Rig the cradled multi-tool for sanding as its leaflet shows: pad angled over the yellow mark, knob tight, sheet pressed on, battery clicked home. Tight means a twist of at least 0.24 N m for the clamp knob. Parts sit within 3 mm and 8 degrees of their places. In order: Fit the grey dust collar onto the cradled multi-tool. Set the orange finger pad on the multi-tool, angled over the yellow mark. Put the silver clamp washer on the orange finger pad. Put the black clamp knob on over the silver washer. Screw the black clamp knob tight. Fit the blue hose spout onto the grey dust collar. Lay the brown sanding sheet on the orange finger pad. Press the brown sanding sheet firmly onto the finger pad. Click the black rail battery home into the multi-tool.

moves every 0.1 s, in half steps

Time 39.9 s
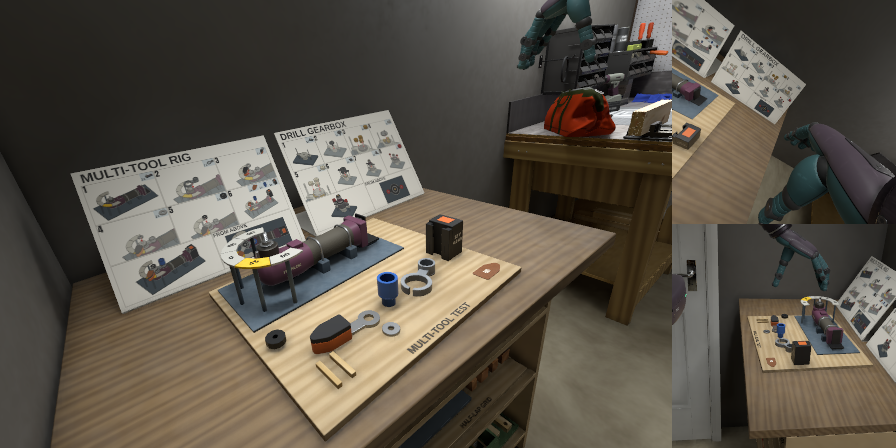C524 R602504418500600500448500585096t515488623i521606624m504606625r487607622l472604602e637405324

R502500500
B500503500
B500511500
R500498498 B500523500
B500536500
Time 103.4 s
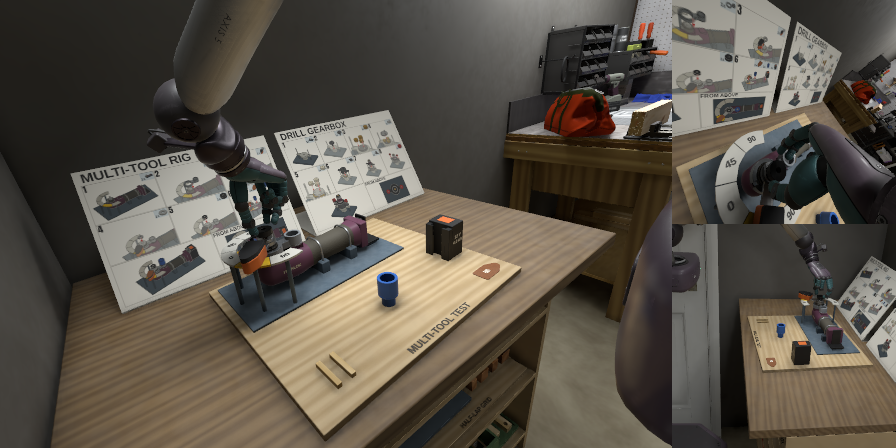C524 R460556385500600500527500596039t515520624i524574626m506573625r490540564l479540556e514448328

R506500494500338500500r500500502l500500502
R506504492500342500500t500505500i500494500m500496501r500500502l501499503
R506506492500360500500l501499502
R506508492500388500500i500494500m500495500
R504506496500430502500t500504500i500494500m500494500
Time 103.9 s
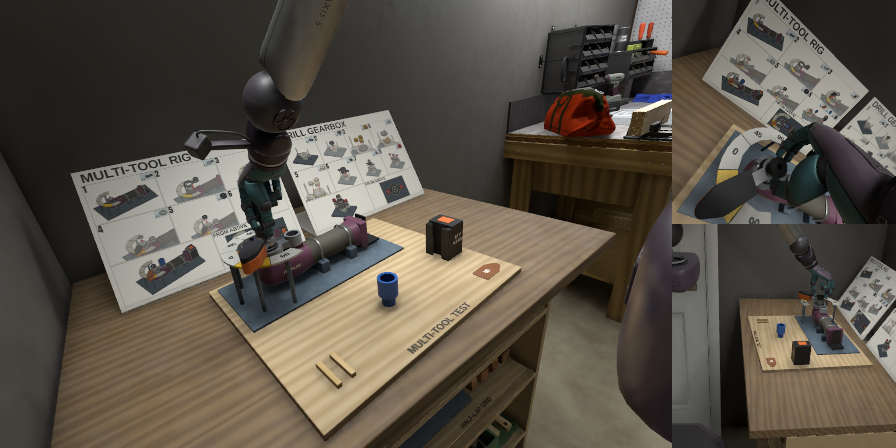C524 R461558384501600500440500580029t515524624i524569626m506569626r490540566l479539559e529439334

R502504498500466502500t500504500i500499500m500494500
R502504496500490502500t500504500m500500499e498504502
R502502496500506500500t500503499i499494498m500497498
R502502496500528500500t500510497i499489497m500493497r500501498l500500498
R500502498498556500500t501517495i498486497m500488497r500500497
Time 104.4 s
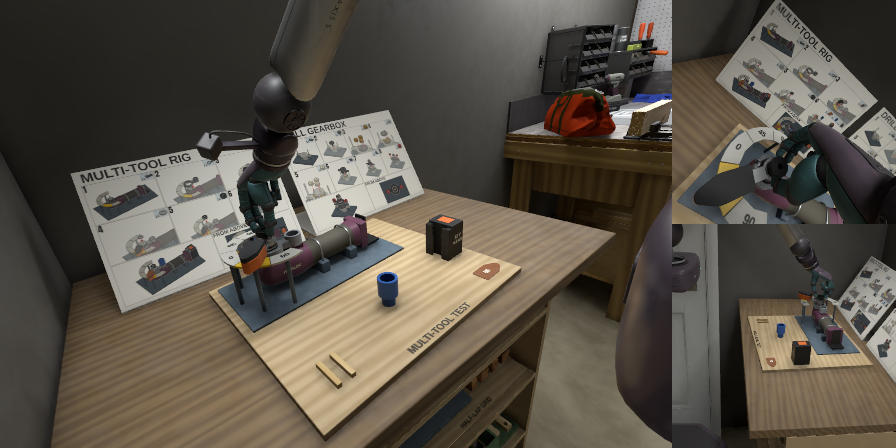C524 R461558384500600501437500578025t514527624i524568626m506567625r490540565l479539558e530439335

R500502498500594502500t502519494i498486496m499488496r500500497l501500497e441512461
R500500498500626502500t504519494r500500497
R500500498500648502500r500500497l501501498
R502500498500660500500t505520494i498488497m500491497r500500497l500500498e418570477
R502500498500664500500r500500497l500500498
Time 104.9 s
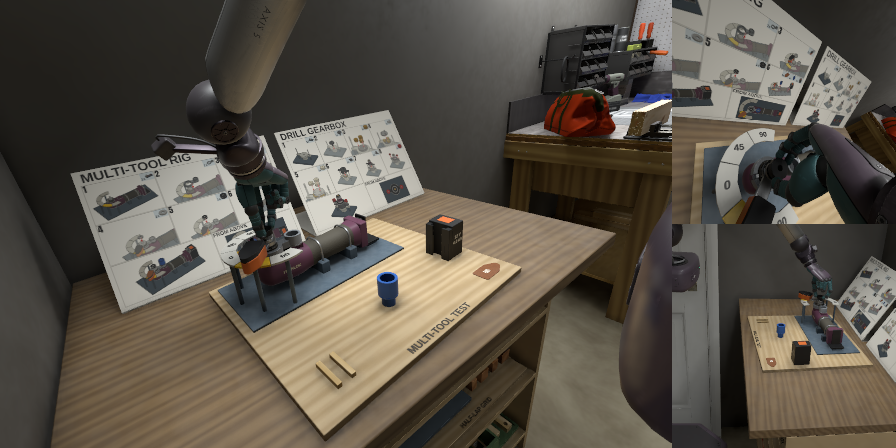C524 R460558384499600500515500599024t513526624i524565625m505564625r490540560l479539555e519444329

R502500496500662500500
R502500496500642500500i499491497m500493497r500501497l500501498
R500500494498614500500
R500500496498576500500
Rt507522493i498490497r500501499l500501499
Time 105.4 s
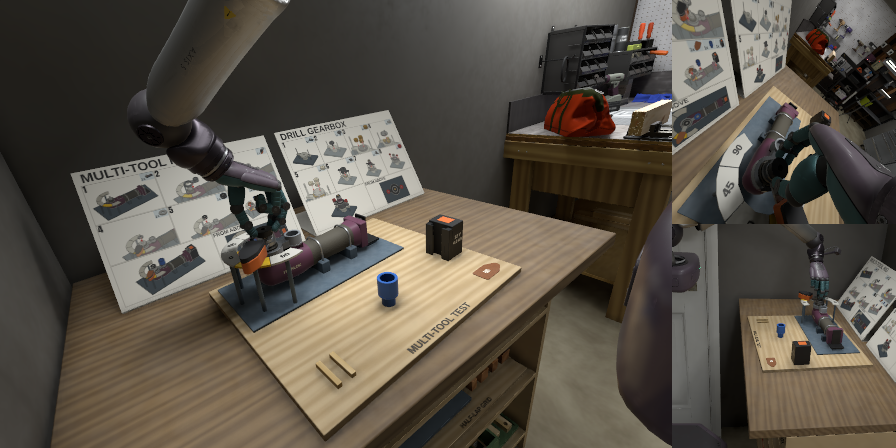C524 R460558384500600500580500560024t513526624i524565625m505565625r490541557l479540552e508461330

R502500498
R502500498
Rr499501499l500501499
hold
Rt503516496i499491498m500494498
R502498500t501505499i500497499m500498499r501500500l500499500
Rt500499500i500501500m500501500r501499501l500499501
